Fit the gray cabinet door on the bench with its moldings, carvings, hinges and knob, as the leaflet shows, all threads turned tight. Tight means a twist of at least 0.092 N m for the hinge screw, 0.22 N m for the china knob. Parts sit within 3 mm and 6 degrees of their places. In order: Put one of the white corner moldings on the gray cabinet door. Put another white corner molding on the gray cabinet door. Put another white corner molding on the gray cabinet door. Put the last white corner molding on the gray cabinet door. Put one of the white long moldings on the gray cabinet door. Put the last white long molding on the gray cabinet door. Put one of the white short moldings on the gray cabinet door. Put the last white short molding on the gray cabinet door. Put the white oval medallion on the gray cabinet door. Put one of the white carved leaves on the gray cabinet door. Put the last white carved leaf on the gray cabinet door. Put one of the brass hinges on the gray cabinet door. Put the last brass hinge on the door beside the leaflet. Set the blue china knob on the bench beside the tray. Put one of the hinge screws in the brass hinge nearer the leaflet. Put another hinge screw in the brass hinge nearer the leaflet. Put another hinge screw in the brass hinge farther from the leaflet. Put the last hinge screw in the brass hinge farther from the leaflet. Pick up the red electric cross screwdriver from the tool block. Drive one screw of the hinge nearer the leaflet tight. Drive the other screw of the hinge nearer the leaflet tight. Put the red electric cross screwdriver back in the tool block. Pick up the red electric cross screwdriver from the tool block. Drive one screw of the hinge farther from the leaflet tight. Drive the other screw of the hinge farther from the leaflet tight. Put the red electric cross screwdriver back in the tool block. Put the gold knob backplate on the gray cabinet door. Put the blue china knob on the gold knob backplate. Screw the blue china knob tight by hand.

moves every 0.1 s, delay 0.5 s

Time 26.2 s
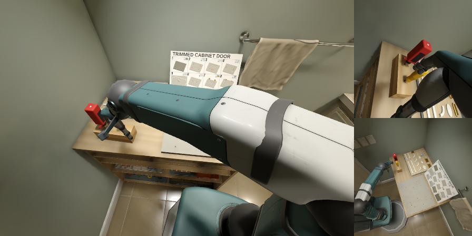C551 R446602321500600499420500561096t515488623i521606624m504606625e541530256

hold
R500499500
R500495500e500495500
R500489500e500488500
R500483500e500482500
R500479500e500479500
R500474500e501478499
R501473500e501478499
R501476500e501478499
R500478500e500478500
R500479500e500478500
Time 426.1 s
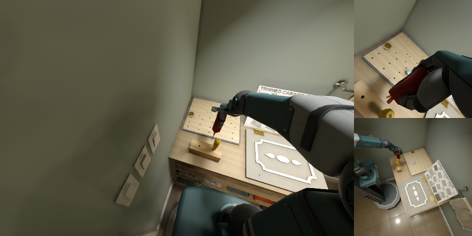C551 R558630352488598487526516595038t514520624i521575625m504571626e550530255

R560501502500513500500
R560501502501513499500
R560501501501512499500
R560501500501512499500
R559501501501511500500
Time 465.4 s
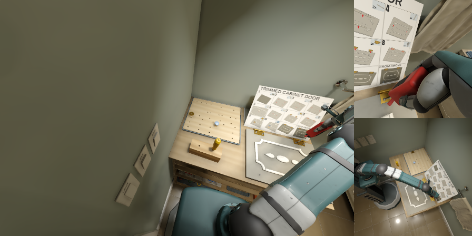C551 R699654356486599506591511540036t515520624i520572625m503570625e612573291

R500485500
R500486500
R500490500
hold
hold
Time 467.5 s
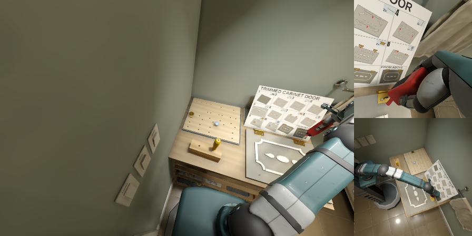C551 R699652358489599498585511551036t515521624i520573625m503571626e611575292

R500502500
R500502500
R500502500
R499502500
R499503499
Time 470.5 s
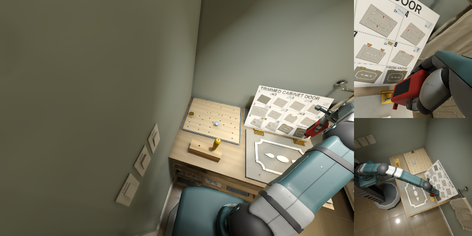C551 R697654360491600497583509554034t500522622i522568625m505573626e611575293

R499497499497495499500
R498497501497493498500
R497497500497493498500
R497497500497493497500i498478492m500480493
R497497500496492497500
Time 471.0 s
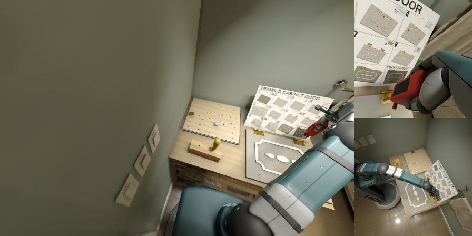C551 R697654360490599497583510555034t502521623i522568625m505573626e610575293

R497497501496492497500
R496497501496492497500
R493497502496490497500
R490498503495487496500
R490498503495487495500t518543481m500482493
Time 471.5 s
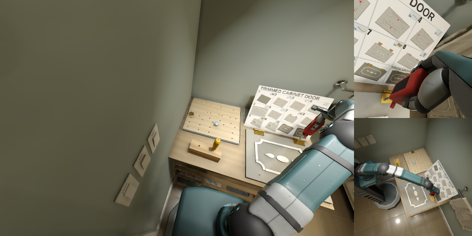C551 R694654362496599489575510566036t508520624i522570625m504572626e609575294

R491497502496489496500
R492497501496491497500
R492497501497491497500m501485494
R493496500497492497500
R494496499498494498500t508541482m502487495
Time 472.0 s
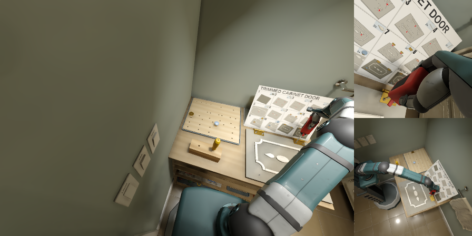C551 R691655364506598480558513580036t516520624i520572625m503570626e607574296

R498499499498497499500t496536485i501472491m502492497
Rt490534487i502471490
Rt487534487m501493497
Rt486534487m501492497
R499498500t486535486
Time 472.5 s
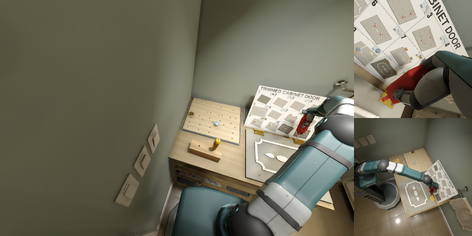C551 R687655365516596475544515589029t537526622i518575625m502564624e605571297

R499496500t486535486m501490496
R499493500500500500500
R500489500t489537485m501488495
R500486500
R500485500t492538485i500472491m501486495
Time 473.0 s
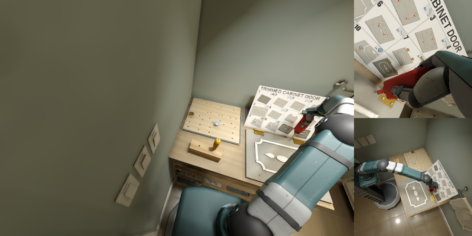C551 R687655365517595475542516589030t534525623i519575625m503566625e605571297

R499486500
R500491500t495539484m502484494
R500496500
hold
Ri497474491m501481493
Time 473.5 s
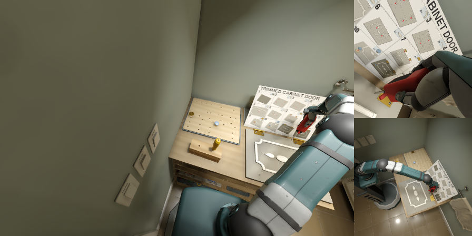C551 R687651365517595475542516589034t523523624i521574625m503569625e604570296

R500498499
R500492500
R499486500
R494478499
R487474498501500500500
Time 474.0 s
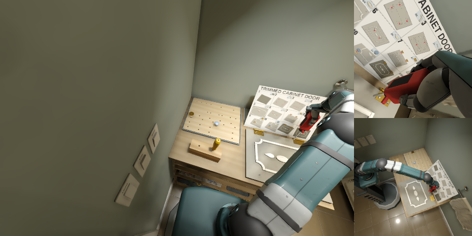C551 R687648365517595475542516589035t514522624i523573625m504572626e604569296

R472475496502500500500
R457479494502499500500
R449483493502498500500
R447486492501497500500
R446489493501497501500
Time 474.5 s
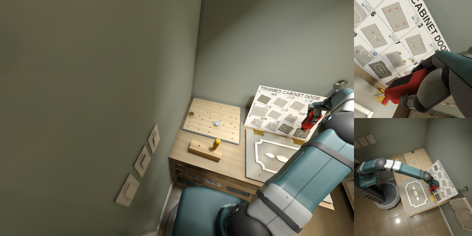C551 R685641365517595475542516589035t514522624i521573625m504572626e601564294

R446490493501496501500
R446491493501496501500
R445491494501495501500
R445492494501495501500
R445493494501495501500
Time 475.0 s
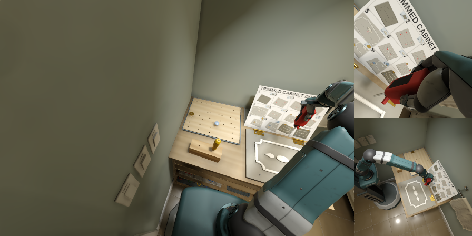C551 R662633362518596479539512591035t514522624i521573625m504572626e584546285

R445493494501494501500t504539485
R445493494501493501500
R445494494501493501500
R444495494501493501500
R444495494501492501500
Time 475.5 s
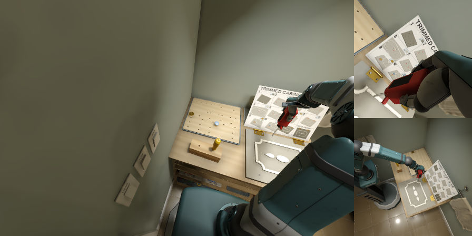C551 R637629359519597483532510594035t514522624i521573625m504572626e571537277

R444496494501491501500
R444496494501490502500
R443496495501490502500
R443497495501489502500
R443498494501489502500
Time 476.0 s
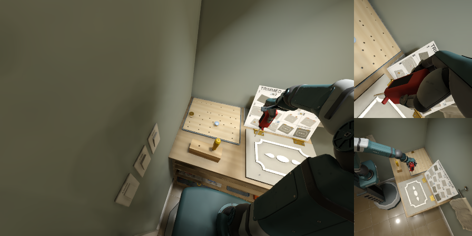C551 R609626355520597488520508598035t514522624i521573625m504572626e558531264

R443498494501488502500
R443498494501487502500
R443500494501487502500
R442501494500487502500
R444503494500487502500
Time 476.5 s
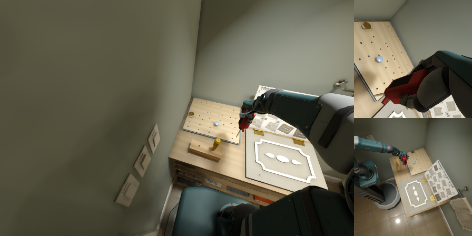C551 R578625351520598494500506600035t514522624i521573625m504572626e549530249

R448506495501488502500
R457509496501490502500
R467511497500492501500
R480513498
R491514500500498501500
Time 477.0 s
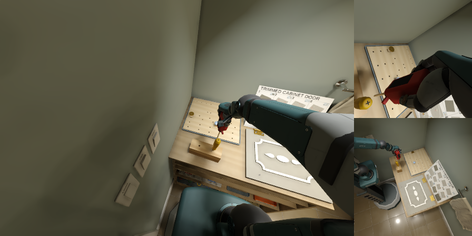C551 R550625348518598500478504597035t514522624i521573625m504572626e550530242

R497512500
R498509500
R499505500
hold
R500499500
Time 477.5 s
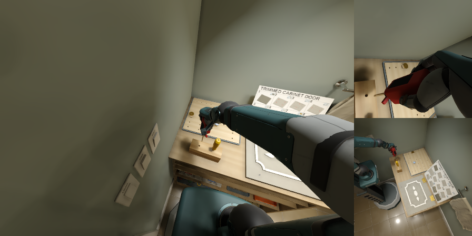C551 R535630346517599503464503593035t514522624i521573625m504572626e550530245

Rt505540484m501481493
R500500500
R500508500499501500500
R500515500
R500516501
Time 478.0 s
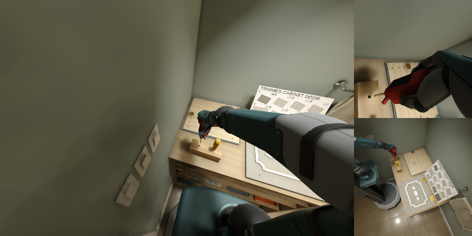C551 R534635346516599504464503593035t514522624i521573625m504572626e550529248

R500512500
R500509499
R500507499
R500506500
R500506500
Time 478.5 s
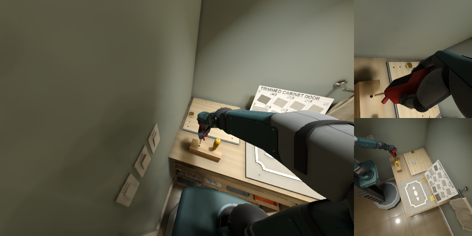C551 R534638346516599502465503593035t516522624i521573625m504571625e549530251

hold
hold
hold
R500508500
R500518500t502540484
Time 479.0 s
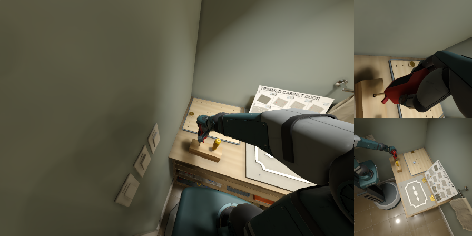C551 R534644346516599502465503594035t516522624i521573625m504571625e548530256

R500524500
R500524500
R500519500
R500513500
R500508500
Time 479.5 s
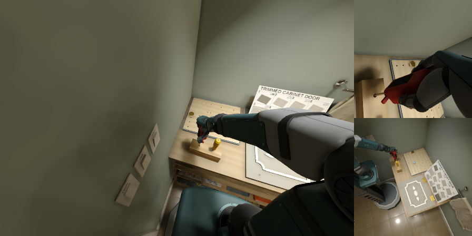C551 R534646346516599503465503594035t516522624i521573625m504571625e548530258

R500504500
hold
hold
R500500499t501531490i499480494m501486495
Rt500511498i500493499m500495499
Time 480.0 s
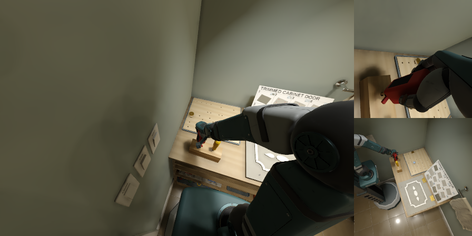C551 R534658346516599502465504594035t515522624i521573625m504571625e546532270

R500500500t500499500i500501500m500501500
Rt500497500i500503500m500503500
Rt500496500i500505500m500505500
Rt500484500i500517500m501517500
Rt500480499i500520500m501520499
Rt500486500i500512500m501514500
Rt500495500
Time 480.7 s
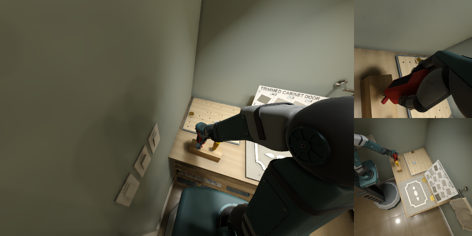C551 R534658346516599503465503594039t515519624i521574625m503572626e546532270

Rm500501500
hold
hold
hold
hold
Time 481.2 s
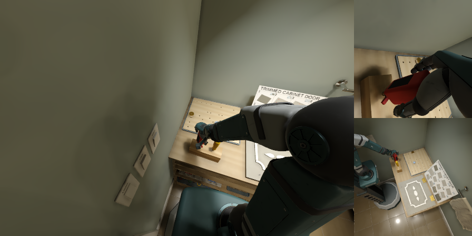C551 R534658346516599503465503594076t515501624i521593625m504592625e546532270

R500500500500501501500
R500500500498503502500
R501500500497507504500
R502500501495511506500
R502500501494513507500
R502500501494512506500
R501500501496510505500
R501500501497509505500
R502500500496509504500
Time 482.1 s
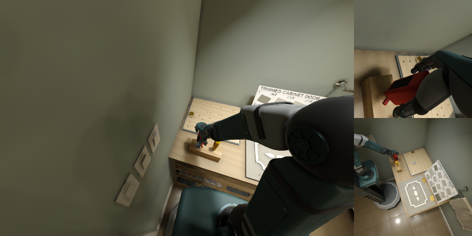C551 R534659346513599500469504595077t515501625i521593625m504593625e546532270

R502500500496510505500
R501500501496510505500
R501500501497507503500
hold
hold
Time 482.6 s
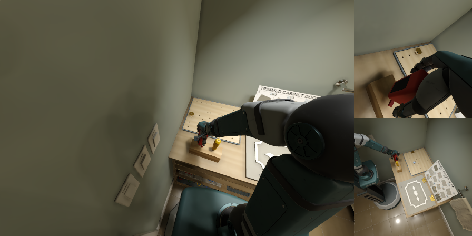C551 R534659346501599490488511599077t515501625i521593625m504593625e547533272

hold
R501500499t500504500i500495500m500495500
R502500499500501500500
R502500499t500504500i500495500m500495500
Rt500504500i500495500m500495500
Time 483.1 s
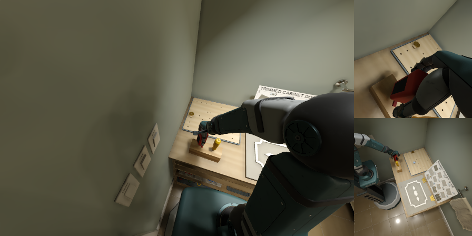C551 R534659346493598484501516599077t515501625i521593625m504593625e547533272

Rt500504500i500495500m500495500
Rt500504500i500495500m500495500
Rt500504500i500495500m500495500
Rt500504500i500495500m500495500
Rt500504500i500495500m500495500
Rt500504500i500495500m500495500
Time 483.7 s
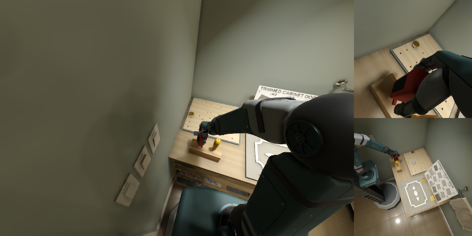C551 R535659346493598484501516599063t515507625i521585625m504585625e547533272

Rt500504500i500495500m500495500
Rt500504500i500495500m499500500
Rt500499500i500495500
Ri500495500m500501500
Ri500497500
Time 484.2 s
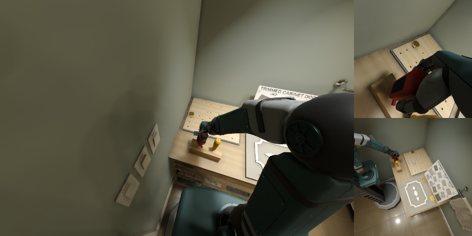C551 R535659346493598484501516599050t515512625i521577626m504577625e547533272

R500498500t501515498i500492498m500495499
R500490500t502532493i499482494m500489497
R500480499t504544485i499472489m500485495
R500470499t503540486i499471489m501485495
R500462500t504541485i499469489m501483495
R501453501
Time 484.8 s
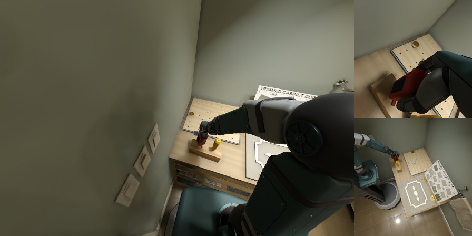C551 R535659346493599484501516599047t515513624i521571626m504578625e547533272

R506450502500502500500
R523460505500507500500
R540474509500511500500
R550485513500514500500
R554492513500515500500
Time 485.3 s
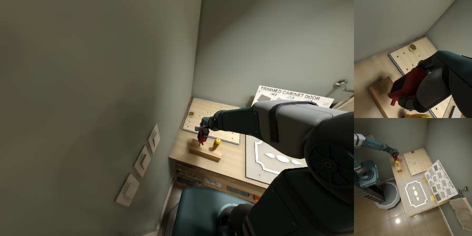C551 R535648346493599484501516599038t515519624i523570625m505575625e548530262

R557496513500515500500t505542484i493472488
R558498513500514499500
R558499513500513499500
R558500513500513499500m500488496
R558502512501512499500
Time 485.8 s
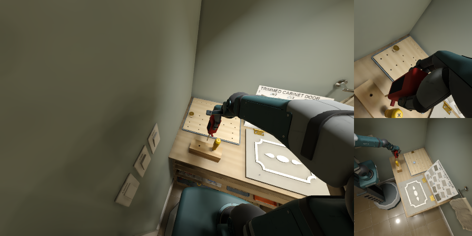C551 R551630350490599486518515597038t515518624i527568626m505575625e550530253

R558503512501512499500
R557503512500511499500t499541484i506469488
R557504512500510500500
R557505512501510499500
R558506512501510499500t499541484i498470488
